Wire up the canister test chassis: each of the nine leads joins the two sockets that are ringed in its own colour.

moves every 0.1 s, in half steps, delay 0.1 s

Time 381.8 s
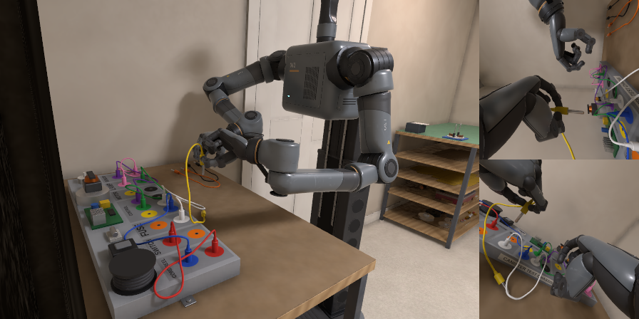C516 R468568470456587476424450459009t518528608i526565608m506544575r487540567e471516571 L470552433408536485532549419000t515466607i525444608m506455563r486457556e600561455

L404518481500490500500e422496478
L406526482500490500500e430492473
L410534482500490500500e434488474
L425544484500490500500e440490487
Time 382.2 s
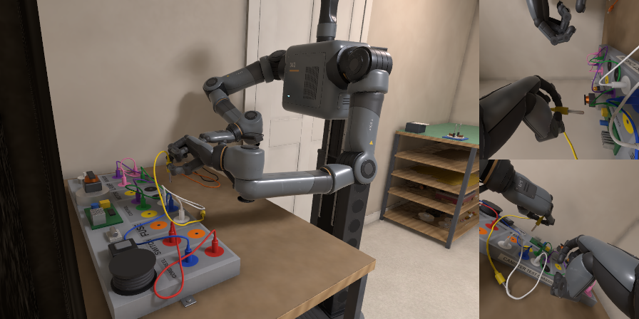C516 R468568470456587476424450459009t518528608i526565608m506544575r487540567e471516571 L449557430409536479538549421000t515466607i525444608m506455563r486457556e583560450

L438550486500490500500e449490495
L457550490e462492497
L474546493e473494498
L488530497e486496496
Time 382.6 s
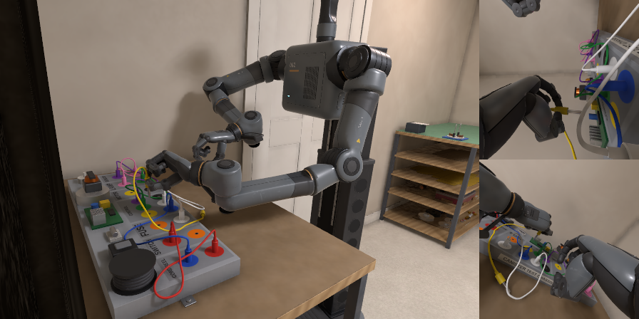C516 R468568470456587476424450459009t518528608i526565608m506544575r487540567e471516571 L437568428410536475541549423000t515466607i525444608m506455563r486457556e572558448

L495514497t505487494i499513492m500499499e496496495
Lt504492497i499509495
Lt504493498i499508496
L500500500t504493497
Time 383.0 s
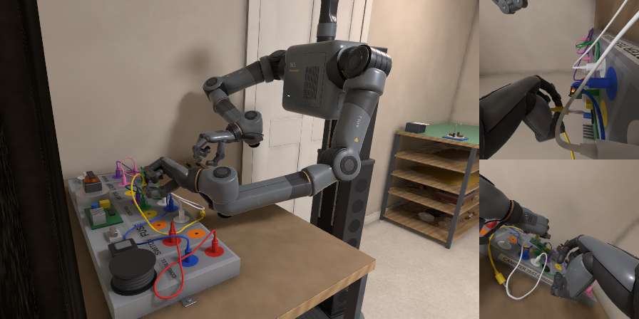C516 R468568470456587476424450459009t518528608i526565608m506544575r487540567e471516571 L436571427410536474542549423001t515467607i525444609m506455563r486457556e570558448

L500500500
hold
hold
L502514501e503500499
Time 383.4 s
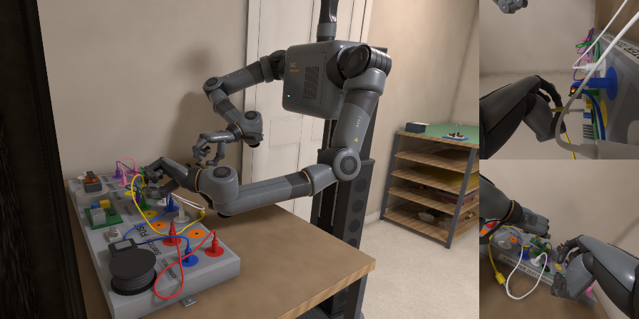C516 R468568470456587476424450459009t518528608i526565608m506544575r487540567e471516571 L436571427410536474542549424001t516467608i525444609m506454563r486457556e570558448

L502528504e503502499
L504532505e501502503
L502524504e500502507
L502518501t502490496m500500501e498500508
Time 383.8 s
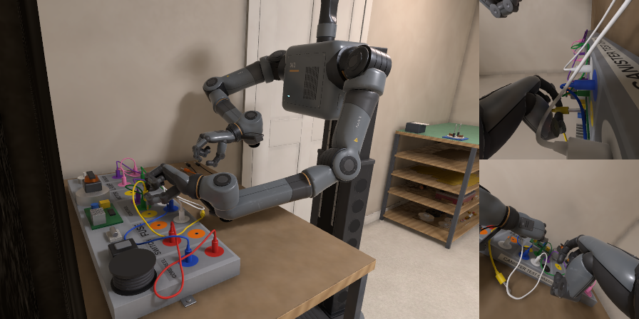C516 R468568470456587476424450459009t518528608i526565608m506544575r487540567e471516571 L436576428410536474542549424001t516467608i525444609m506454563r486457556e570558448

L500512500e497500505
L500508500e498500503
L502510501e498502503
L502512501e499502506
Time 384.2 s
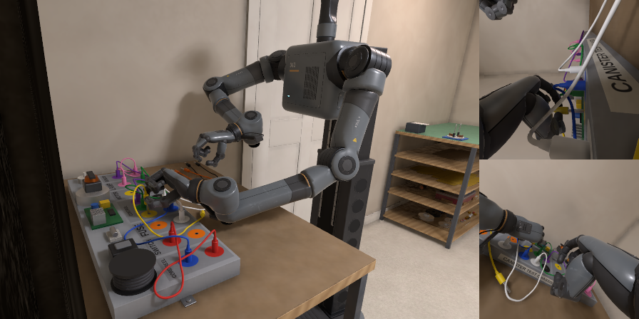C516 R468568470456587476424450459009t518528608i526565608m506544575r487540567e471516571 L436578428410536474542549423001t516467608i525444609m506454563r486457556e569558449

L503514499t503489495i499510495
L501514498t504487494i499512493
Lt505486493i499513492
Lt506484492i499515490
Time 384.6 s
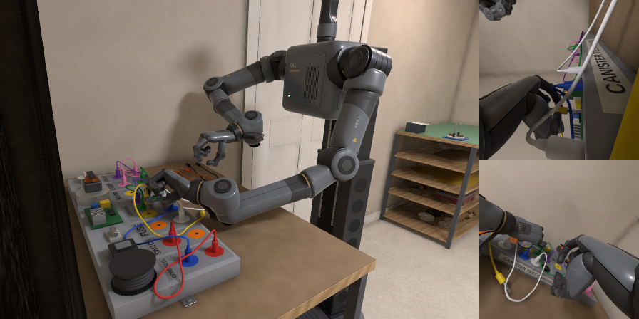C516 R469567470456587476424450459009t518528608i526565608m506544575r487540567e471516571 L437579428410536474541549423000t514465607i525444609m506454563r486457556e569558449

Lt506483491i499517489
L501508498t506483491
L501496498t506483491
L501482498
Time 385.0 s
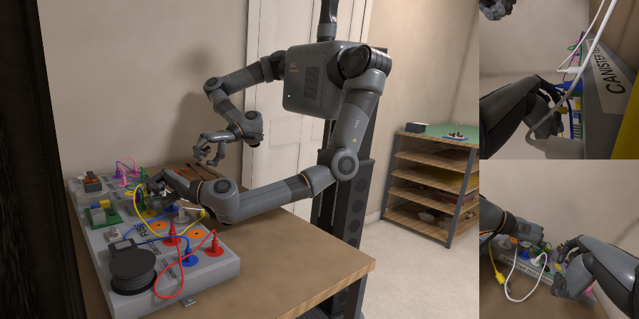C516 R468567470456587476424450459009t518528608i526565608m506544575r487540567e471516571 L436579428410536474542549424000t514465607i525444609m506454563r486457556e569558449

L498466499t506484492i499516490e513494475
L500462500t505488495i499512493m500500499
L502474501t505492497i499509495
hold
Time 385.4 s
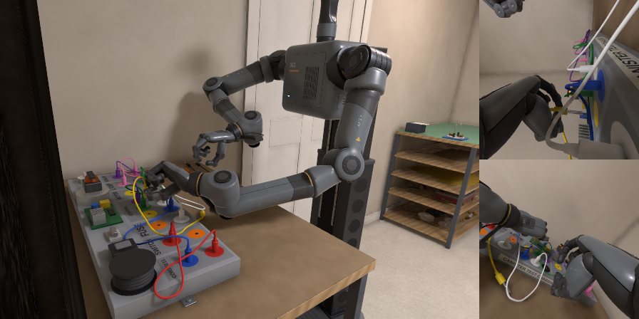C516 R468567470456587476424450459009t518528608i526565608m506544575r487540567e471516571 L436573428410536474542549424000t513465607i525444609m506454563r486457556e571557445

hold
hold
hold
hold
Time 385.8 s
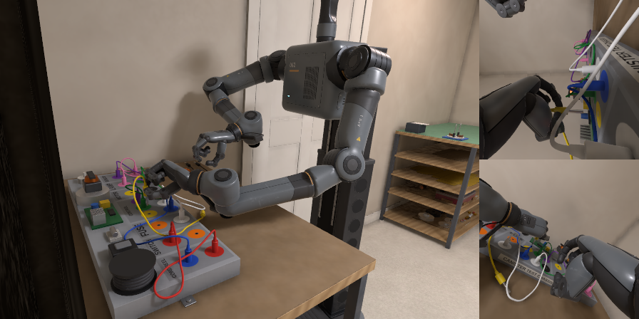C516 R468568470456587476424450459009t518528608i526565608m506544575r487540567e471516571 L436573428410536474542549424000t514466608i525444609m506454563r486457556e572557445

L499510502
L499522502
L497524501
L497520501
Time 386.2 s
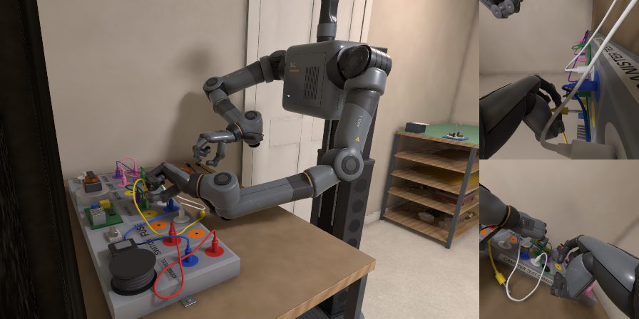C516 R468568470456587476424450459009t518528608i526565608m506544575r487540567e471516571 L436576428410536474542549424000t514466608i525444609m506454563r486457556e571557446

L500516500
L502512501
L502510501
L500510500
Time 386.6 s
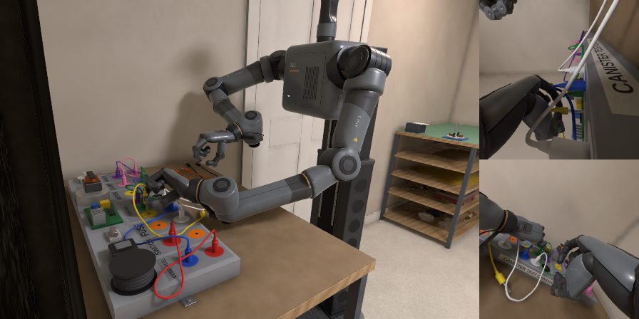C516 R468568470456587476424450459009t518528608i526565608m506544575r487540567e471516571 L436579428410536474542549424000t514466608i525444609m506454563r486457556e570558447

L501512498
L501514498t504489495i499511494m500501501
L501514498499498497500t505487494i499513493
L501514498t506486493i499514491
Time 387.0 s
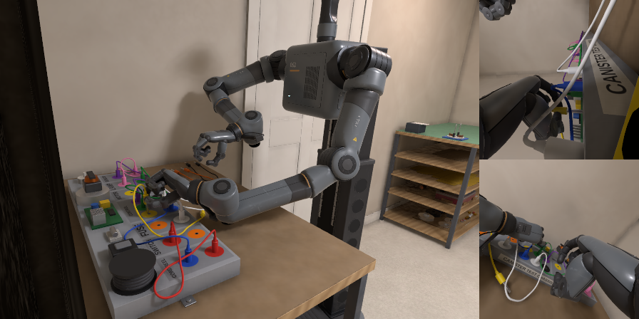C516 R469567470456586476424450459009t518528608i526565608m506544575r487540567e471516571 L436579428410536474541549423000t514465607i525444609m506455563r486457556e569558448

Lt506484492i499516490
Lt506483491i498517488
L501510498t507482490i499518487
L501498498i499518488
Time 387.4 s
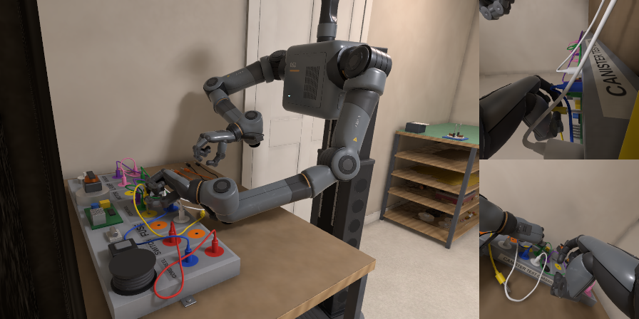C516 R469567470456587476424450459009t518528608i526565608m506544575r487540567e471516571 L436579429410536474542549424000t513464607i525444609m506455563r486457556e569558448

L500482496
L499466497
L500460500t506486493i499515491m500499499
L502474501t505490496i499511494
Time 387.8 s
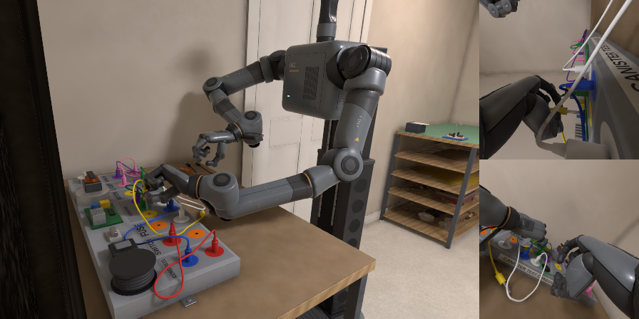C516 R468568470456587476424450459009t518528608i526565608m506544575r487540567e471516571 L436575428411537474543549424000t513464607i525445609m506455563r486457556e571557446

Lt505492497i499509495
hold
Lt505491496
hold
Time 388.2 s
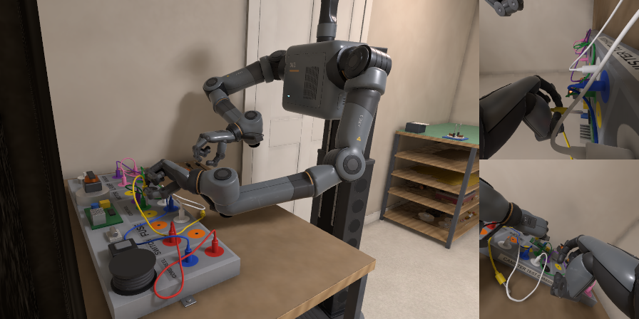C516 R468568470456587476424450459009t518528608i526565608m506544575r487540567e471516571 L436573428411537474543549424000t514465608i525444610m506454563r486457556e572557444

hold
L499510502
L497522501
L497526501
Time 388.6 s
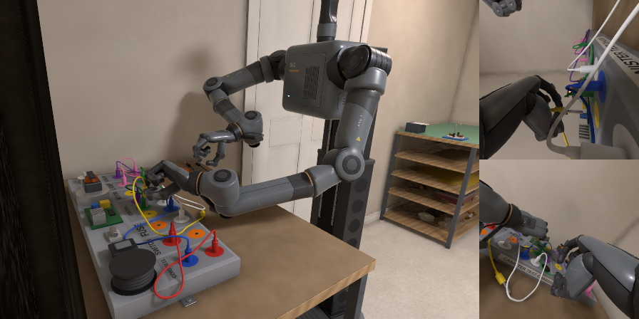C516 R468567470456587476424450459009t518528608i526565608m506544575r487540567e471516571 L436574428411537474542549424000t514465608i525444610m506454563r486457556e571557445

L497522501
L499516502
L500510500
L501510498
